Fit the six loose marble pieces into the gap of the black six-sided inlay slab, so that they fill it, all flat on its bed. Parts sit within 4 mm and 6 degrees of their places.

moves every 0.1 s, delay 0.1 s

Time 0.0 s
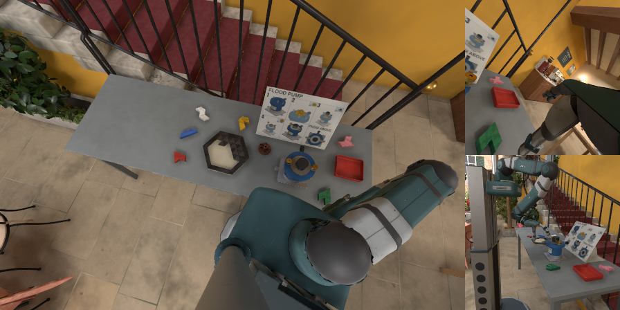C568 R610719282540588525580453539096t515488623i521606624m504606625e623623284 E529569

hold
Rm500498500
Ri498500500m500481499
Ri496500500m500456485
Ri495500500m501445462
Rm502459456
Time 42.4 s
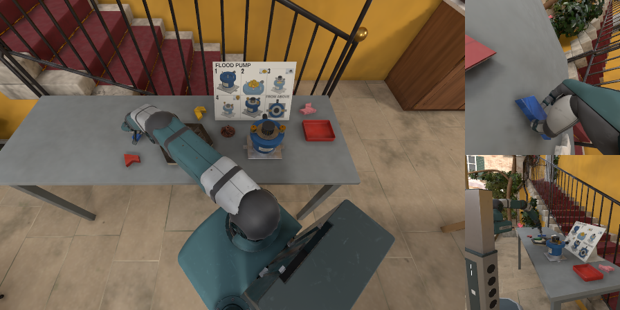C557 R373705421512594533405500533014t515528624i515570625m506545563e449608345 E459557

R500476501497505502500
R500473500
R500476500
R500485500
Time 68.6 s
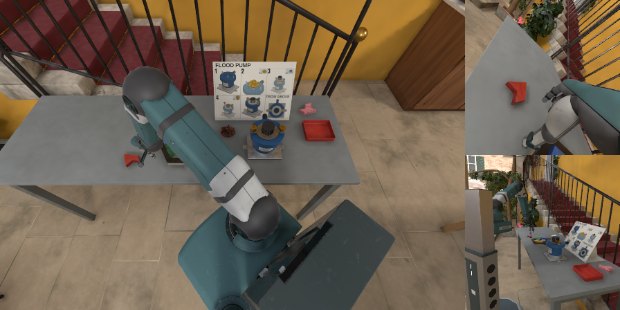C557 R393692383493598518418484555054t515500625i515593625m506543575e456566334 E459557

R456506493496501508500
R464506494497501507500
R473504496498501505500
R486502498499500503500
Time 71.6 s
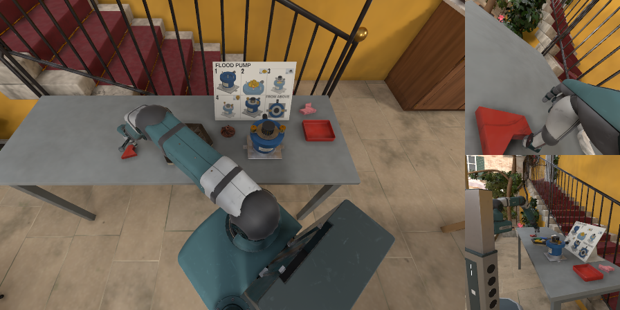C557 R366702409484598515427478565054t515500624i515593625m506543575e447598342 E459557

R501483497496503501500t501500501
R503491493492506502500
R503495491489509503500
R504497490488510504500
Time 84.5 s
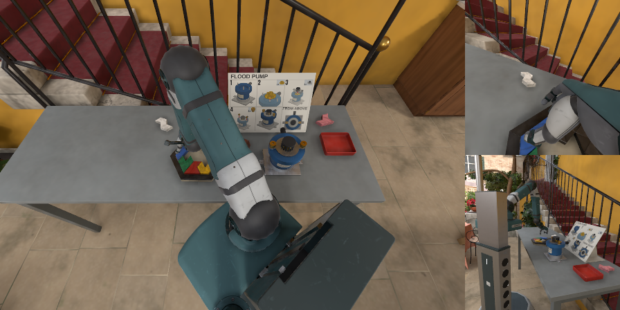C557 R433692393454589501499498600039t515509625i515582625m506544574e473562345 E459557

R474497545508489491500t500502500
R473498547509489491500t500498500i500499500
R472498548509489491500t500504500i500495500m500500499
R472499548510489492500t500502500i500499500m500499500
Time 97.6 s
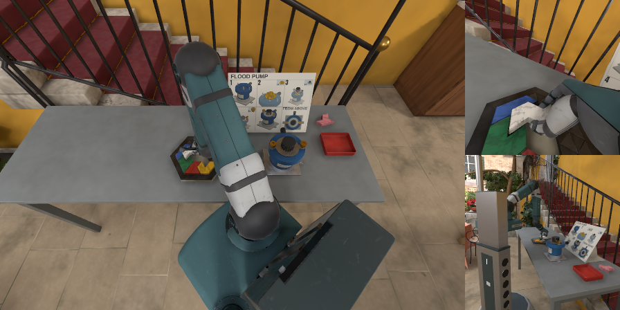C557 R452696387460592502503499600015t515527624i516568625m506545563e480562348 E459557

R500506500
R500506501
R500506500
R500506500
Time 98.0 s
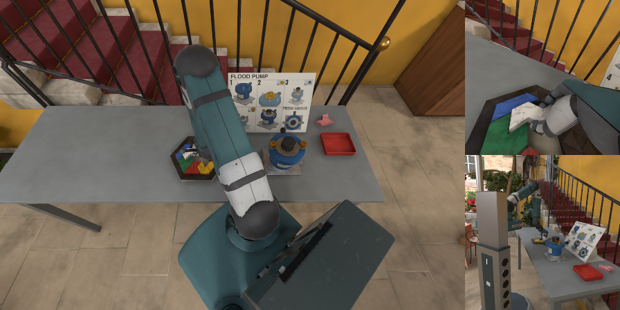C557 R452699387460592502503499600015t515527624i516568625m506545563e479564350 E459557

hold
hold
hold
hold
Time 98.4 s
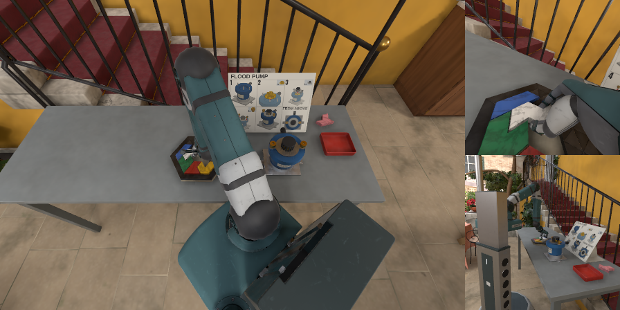C557 R452701387460592502503499600015t515527624i516568625m506545563e478566351 E459557

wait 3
R500500499t501507499i500493499
Rt500499500i500499500
Rt500498500i500502500
Rt500496500i500504500
hold
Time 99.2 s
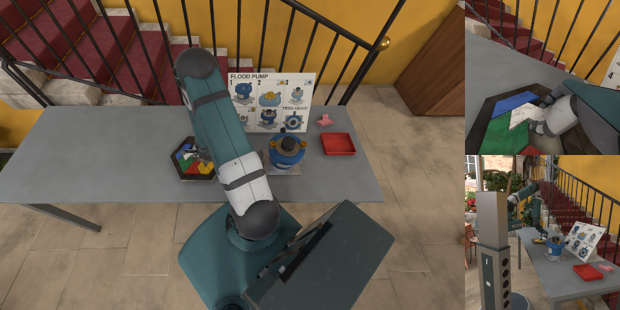C557 R452701387460592502503499600018t515524625i515569626m506545563e478566351 E459557

Ri500503500
Ri500503500
hold
R500496500
R500487500
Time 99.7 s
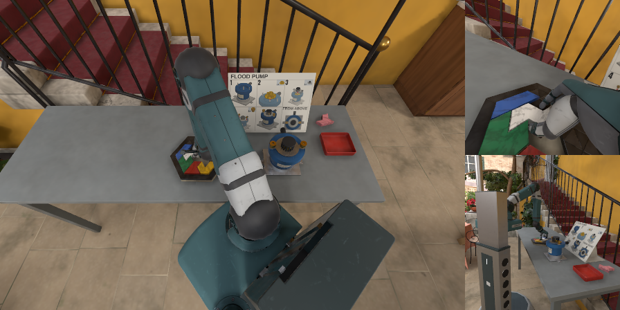C557 R452701387460592502503499600022t515522624i515573626m506545563e478566351 E459557

R500481500t500499500m500499504
R500479500i500499500m500499506
R500484500m500500506
R500492500m500500506
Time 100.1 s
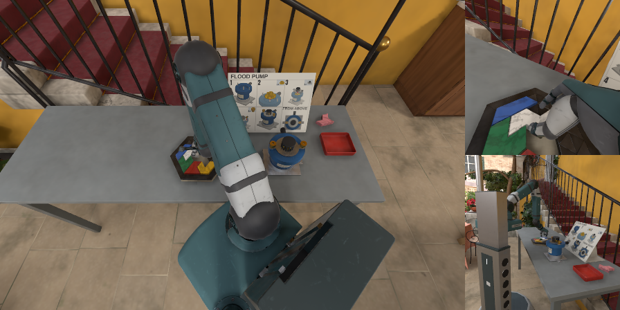C557 R452694387460592502503499600022t515521624i515573626m506544566e480560347 E459557

Rm500500506
hold
hold
R509493503500502500500t500488500i500511500
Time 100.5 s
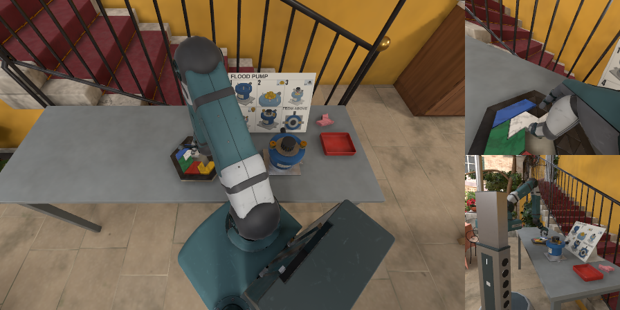C557 R452692387460592502503499600022t515521624i515573626m506543573e481558346 E459557

R520487506500505499500t500477500i500522500
R531480509499507499500t500480500
R538476512499509499500
R544474514500510499500
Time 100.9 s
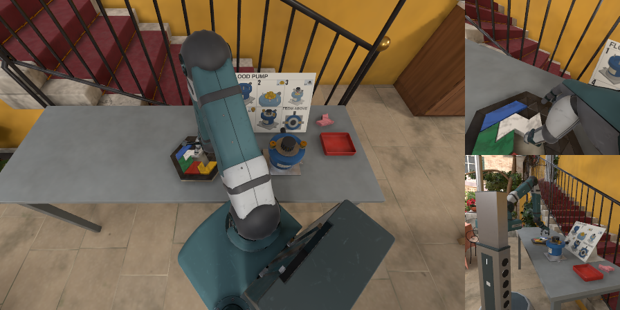C557 R459687389461592504509500600050t515503625i515592626m506544574e486553344 E459557

R548474514500511498500
R550476515500511498500
R551478515500512498500
R552480516500512499500
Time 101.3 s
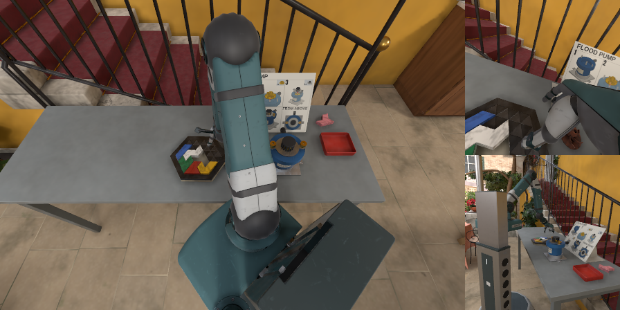C557 R477676395464593509524500597055t515499625i515595626m506544574e498545337 E459557

R553482516499512498500
R554484517499512498500
R555486517499512498500
R556489517500511498500
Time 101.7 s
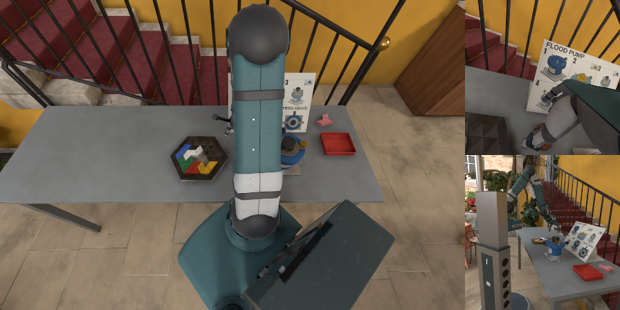C557 R498669402467593514540500592055t515499625i515595626m506544574e508540332 E459557

R556491517500511498500
R556493516499511498500
R556495516499510498500
R557496517499510498500
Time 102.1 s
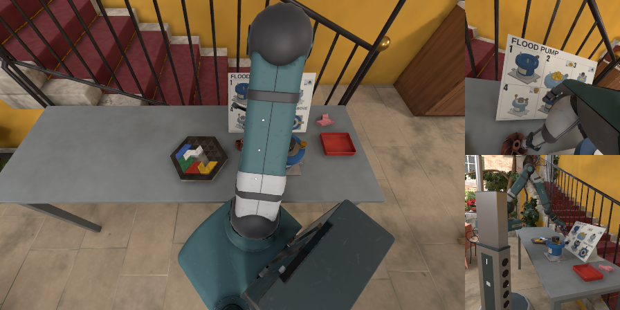C557 R520665408471594518554500584055t515499625i515595626m506544574e516539331 E459557

R557498517499510498500
R557500516500509498500
R556502516500508498500
R556504516499508498500
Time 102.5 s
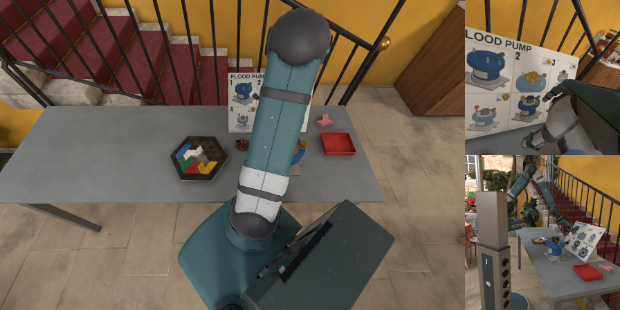C557 R543664415476595521565500576055t515499625i515595626m506544574e525542333 E459557

R556506516499508499500
R556508516499507499500
R555510516499506498500
R554513515500506498500
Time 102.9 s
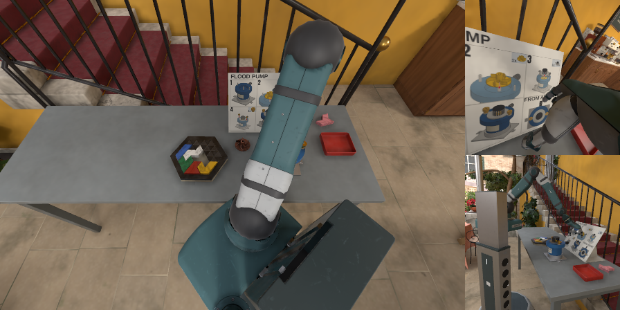C557 R565666422479595521573501568055t515499625i515595626m506544574e534549338 E459557

R553515515500506499500
R552518515499505499500
R552520515499504499500
R551522515500504498500
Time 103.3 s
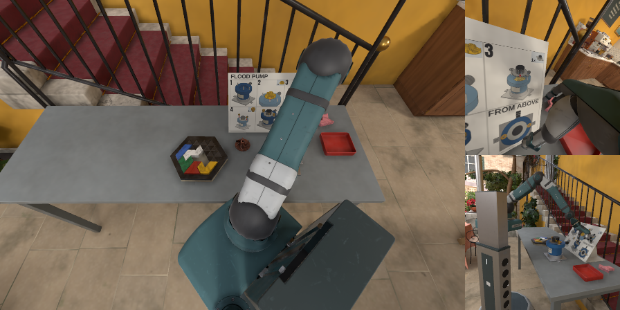C557 R587672429482596521578501562055t515499625i515595626m506544574e544560344 E459557

R550524514500504498500
R548527514500504499500
R547529514500504499500
R543529513500503499500
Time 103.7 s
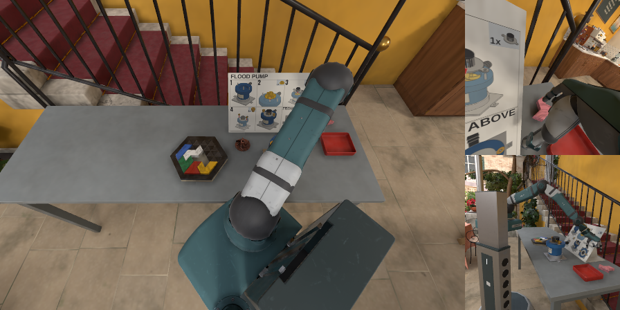C557 R608682435484597521582501558055t515499625i515595626m506544574e555576349 E459557

R540528511500502499500
R532523509500502499500
R524518507
R513510505
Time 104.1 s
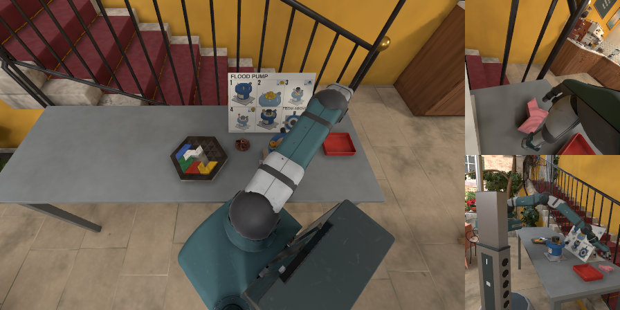C557 R624693440486597520584501555055t515499625i515595626m506544574e562597352 E459557

hold
hold
hold
hold
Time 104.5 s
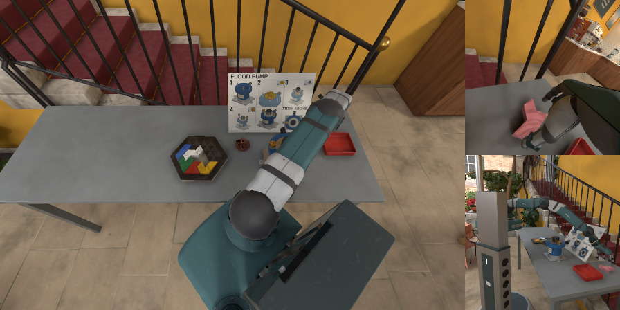C557 R627696441486597520584500554055t515499625i515595626m506544574e563602352 E459557

hold
hold
R500506500500500500500t500502500i500498500
R500513500t500506501i500493501m500500499
R500517500t500502500i500498500m500500501
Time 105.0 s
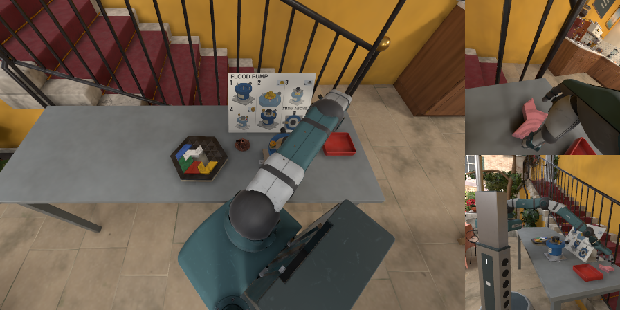C557 R627697441487597521584500554054t515500625i515593626m506544574e563603352 E459557

R500517499t500506500i500494500m500500499
R500516499t500499500i500501500m500500501
R500515499t500498500i500503500
R500509500
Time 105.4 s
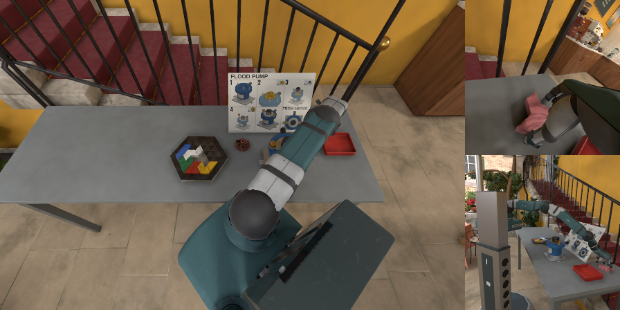C557 R627704441487597520584500554048t515503625i515590626m506544574e564609352 E459557

hold
R500500500
Rt500502499i500497499
hold
Rt500503500i500496500
Rt500505500i500494500
Rt500506500i500494500
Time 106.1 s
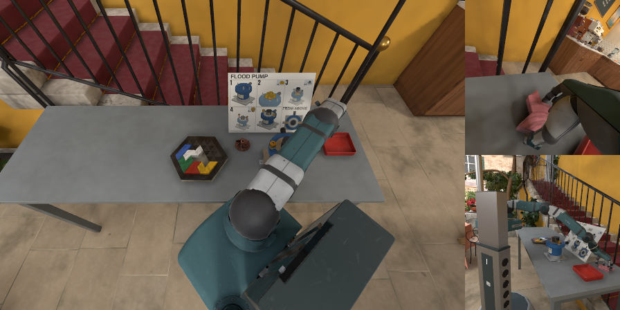C557 R627706441487597521584500554048t515504624i515589625m506544574e564611352 E459557

Ri499500500
Rt500501500i500498500
Rt500506500i500492500m500500498
Rt501511500i501486500m500500497
Rt501513500i501486500m500500497
Rt501514499i501486499m500500497
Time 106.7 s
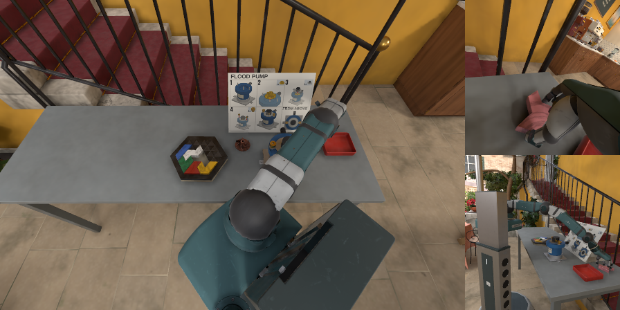C557 R627706441487597521584500554042t515507624i515585625m506544573e564611352 E459557

Rm500500497
Rm500500497
Rm500500497
hold
R500498500m500500497
R500491500
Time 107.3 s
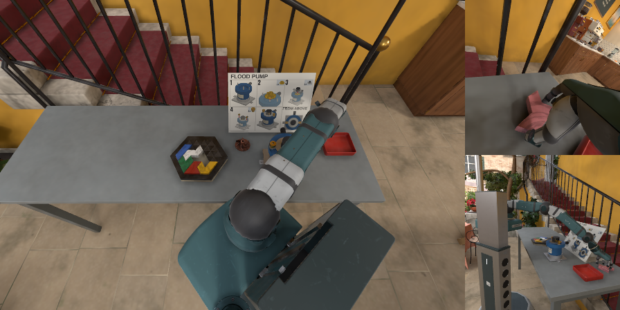C557 R627706441487597521584500554041t515508624i515584625m506544567e564611352 E459557

R500482500m500500497
R500477500
R500477500
R500479500m500501499
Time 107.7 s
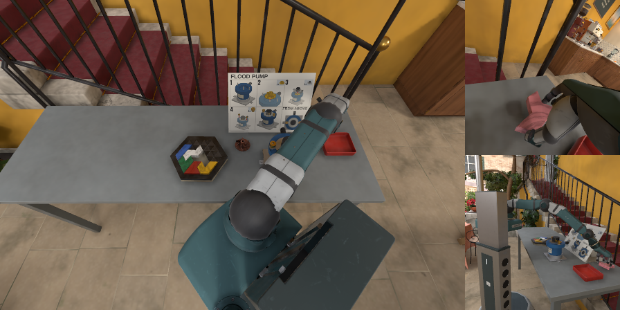C557 R627699441487597521584500554041t515508624i515584625m506544564e564606352 E459557

R500482500
R500489500
hold
R500499500
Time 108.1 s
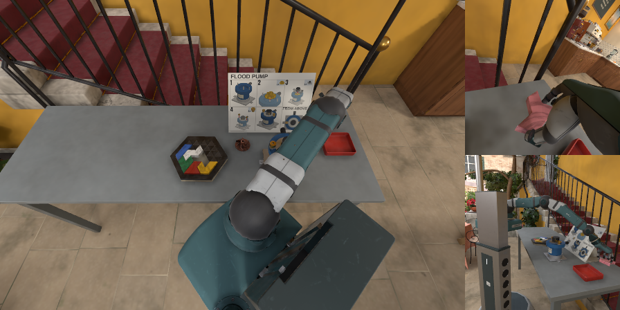C557 R627693441487597521584500554042t515508624i515584625m506545563e563601352 E459557

hold
R498497499
R493492494
R486485488500499500500
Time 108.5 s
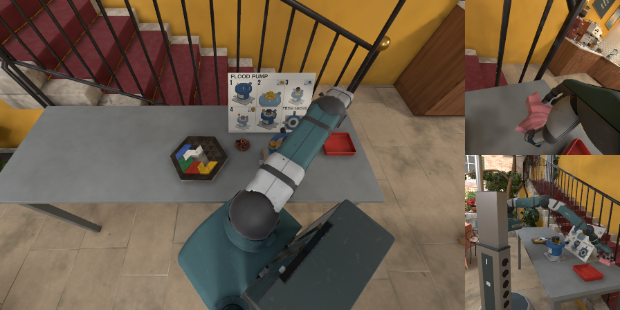C557 R627693441486597520584500554042t515508624i515584625m506545563e563600352 E459557

R477478480
R471472475500499500500
R468469472500499500500
R466467471500498500500
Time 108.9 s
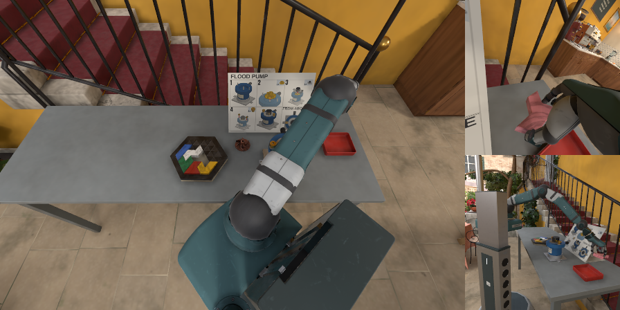C557 R617684432487597521583499555042t515508624i515584625m506545563e560582349 E459557

R465467471
R464467471499498501500
R463469472499498501500
R461470473499497501500
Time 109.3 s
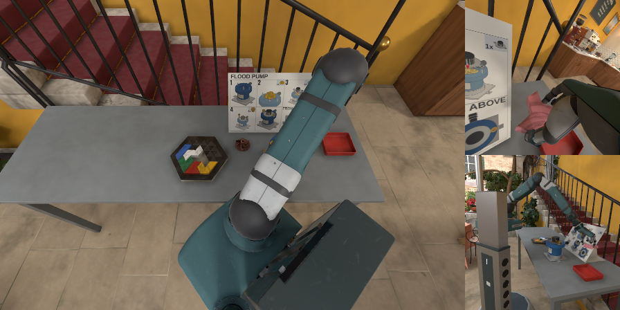C557 R603670420487597521582499557042t515508624i515584625m506545563e551561340 E459557

R459471475499496501500
R457472476499496501500
R456474477499495501500
R454476479499494500500
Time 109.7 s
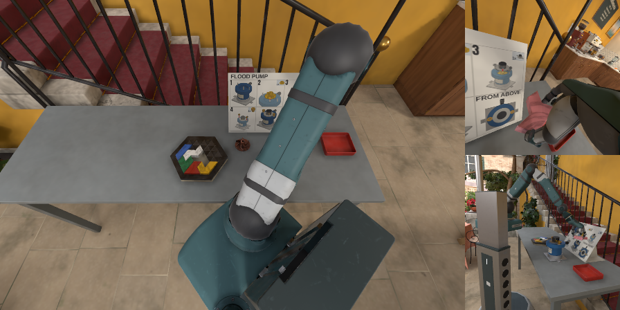C557 R586659409486597520579499561042t515508624i515584625m506545563e540546330 E459557

R451479482499493500500
R449481484499493501500
R447484486499492501500
R446487488500491501500
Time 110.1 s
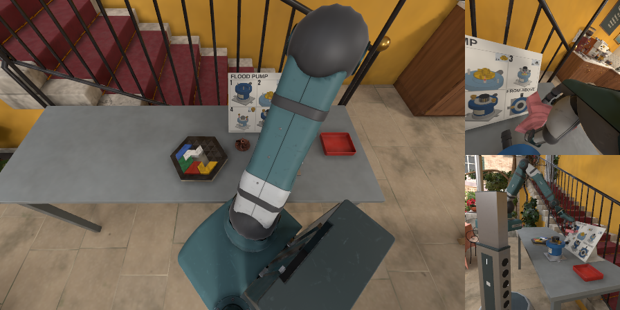C557 R567650401484597518573500568042t515508624i515584625m506545563e529536319 E459557

R444490491500489500500
R443493494499488501500
R442496498499488501500
R442499500500487501500t499514499
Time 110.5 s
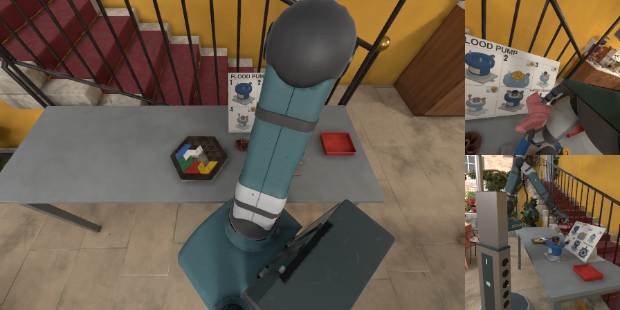C557 R545647397481597515562500578042t515508624i515584625m506545563e520531310 E459557

R441503503500486500500
R441506505500486501500
R442510510500486501500
R443514513500486501500
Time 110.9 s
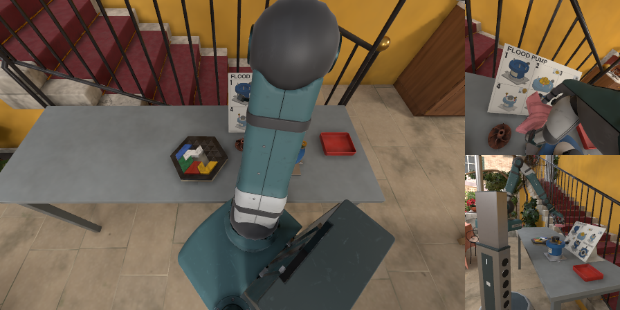C557 R522648398479597511546500589041t514508624i515584625m506545563e514530309 E459557

R446519517500487501500t502514500
R449523520500488501500
R454528523500489500500
R458531526500491500500
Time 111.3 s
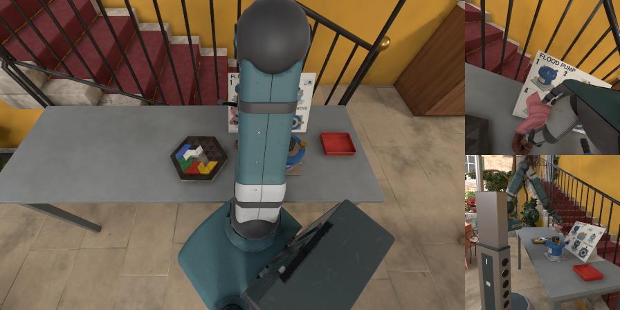C557 R502657405477597507529500596042t515508625i515584625m506545563e510534320 E459557

R463534530500493501500
R468536532500494501500
R472538533501495500500
R474539533501496500500
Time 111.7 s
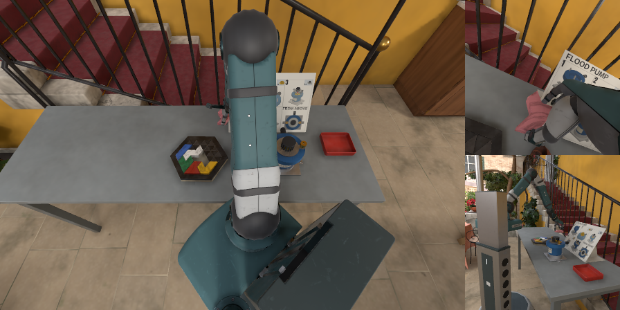C557 R488671417476597504520501598042t515508625i515584625m506545563e504544337 E459557

R475539533501496501500
R477539533501497500500
R479539529501497500500
R483538524
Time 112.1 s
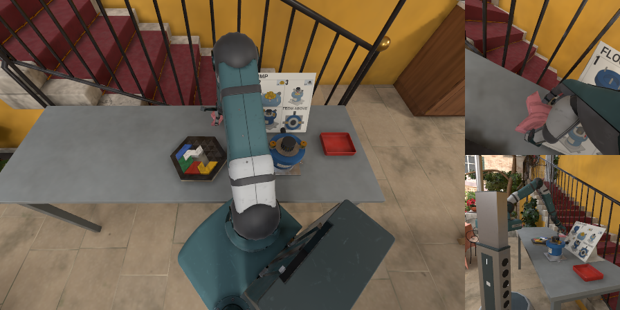C557 R479687430476597503514501599042t515508625i515584625m506545563e499560353 E459557

R490534515501499500500
R495527507
R498515502
hold
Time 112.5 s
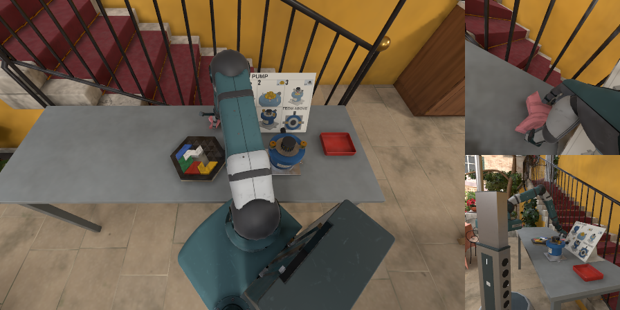C557 R475700436476597503513500599042t515508625i515584625m506545563e496573361 E459557

R500500500
hold
R500501500500500500500
R500509500
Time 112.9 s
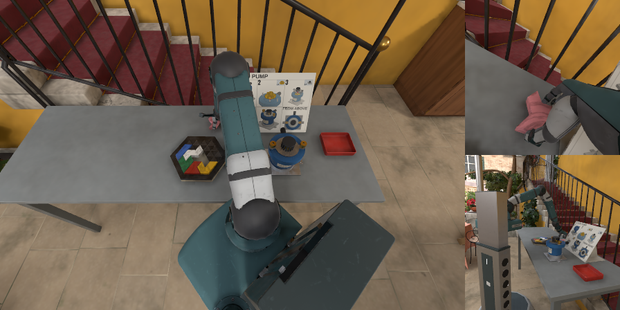C557 R475701436476597503513500599042t515508625i515584625m506545563e496574361 E459557

R500516500500498499500
R500513501500494495500
R500505501500490492500
R500500501500487490500
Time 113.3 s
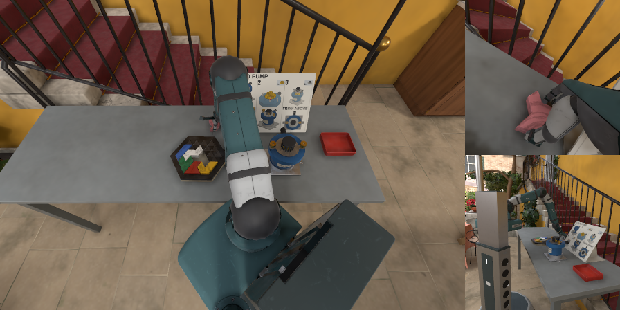C557 R475706436480598502507500600042t515508625i515584625m506545563e495578363 E459557

R499499500500486489500
R499499500501486489500
R499499500501486490500t499514499
R500500500502485490500
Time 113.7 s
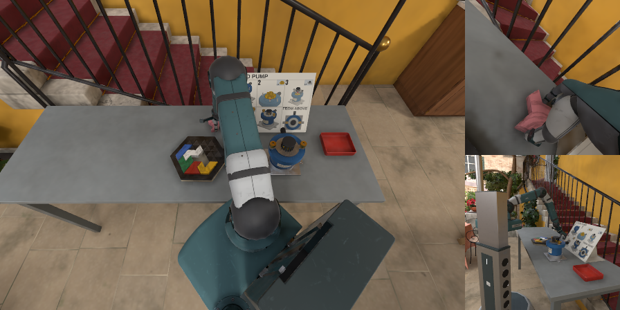C557 R475706436495600499487500599041t516508625i515584625m506545563e495578363 E459557

R499500500503485489500
R499500500503485490500
R499500500503486490500
R499500500504486490500
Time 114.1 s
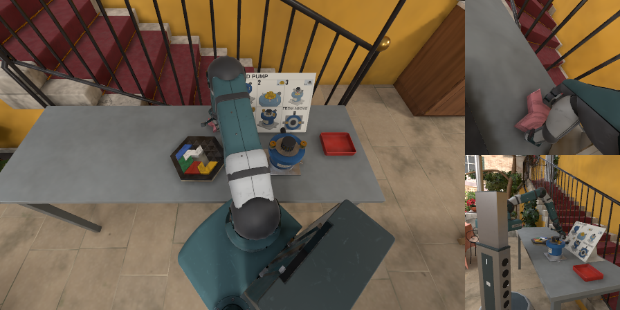C557 R476706436510599504466500594041t515508625i515584625m506545563e494578363 E459557

R499500499505485490500
R500500499506485490500
R500500499506486490500
R500501499506487491500
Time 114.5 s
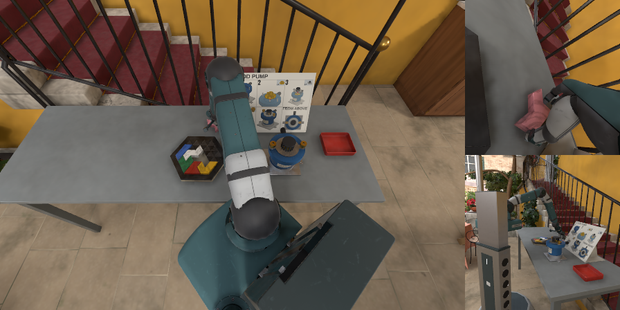C557 R476706437522596514447500585041t515508625i515584625m506545563e493578363 E459557

R499501499507487491500
R500501498508487491500
R500500499507489492500
R500499500502497498500
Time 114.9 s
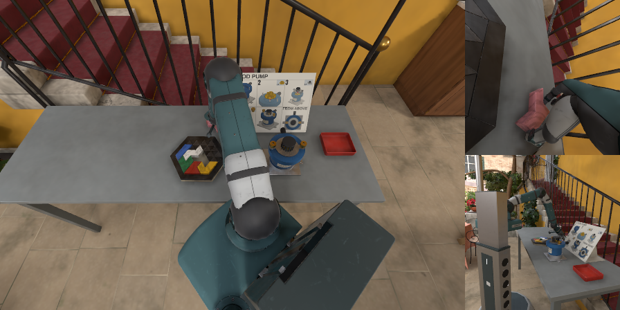C557 R476706437531591529432500574041t515509625i515584625m506545563e492579363 E459557

R501498501496505504500
R501496502494510507500
R501495502493511508500
R501493502494511508500
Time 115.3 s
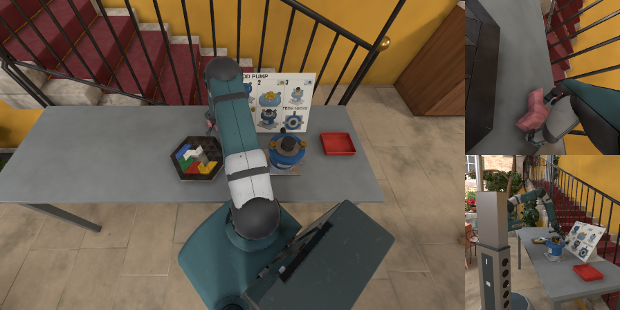C557 R476705437528593522438500578041t515508625i515584625m506545563e492578362 E459557

R501490502496509506500
R501483501498506504500
R501478500
R500477500
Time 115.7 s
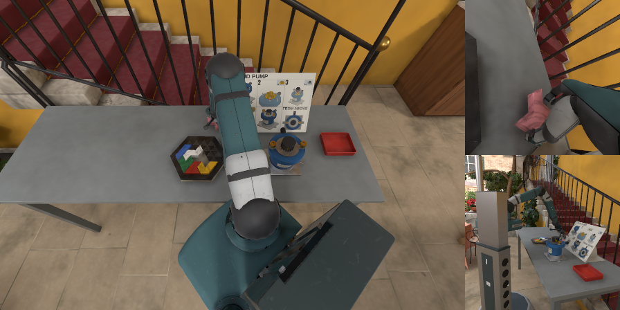C557 R476700437523596514447500585041t515508625i515584625m506545563e493575361 E459557

R500479500
R500487500
R500495500
hold
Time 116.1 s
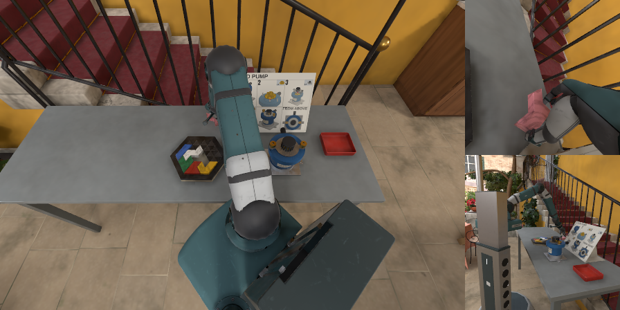C557 R476693437523596514447500585041t515508625i515584625m506545563e494569358 E459557

R500499500
R500499498
R498498489500499500500
R495496478500498500500
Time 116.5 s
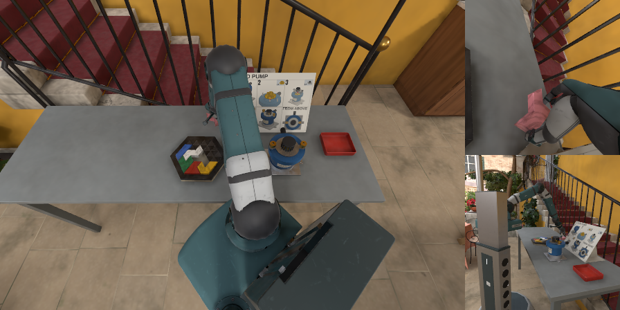C557 R476693436523596514447500585041t515508625i515584625m506545563e494569358 E459557

R492494465500496500500
R490493456500495499500
R489494451500494499500
R489495448500494500500
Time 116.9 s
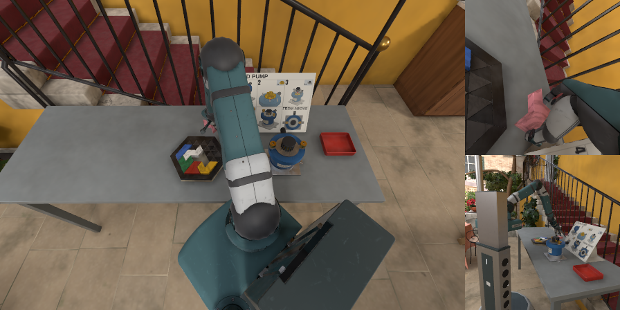C557 R473691421523596516442500581041t515508625i515584625m506545563e492562353 E459557

R488495447500494500500
R488496447500493500500
R488498447500492499500
R488500447500492499500
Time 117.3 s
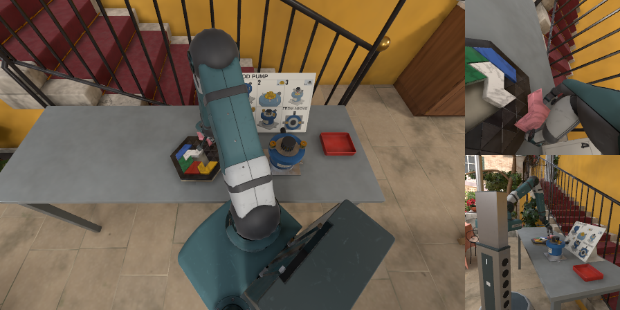C557 R468689400521596519434499575041t515508625i515584625m506545563e489555346 E459557

R488502449500492500500
R489504455500492500500
R492511469500494500500
R496517484500497500500
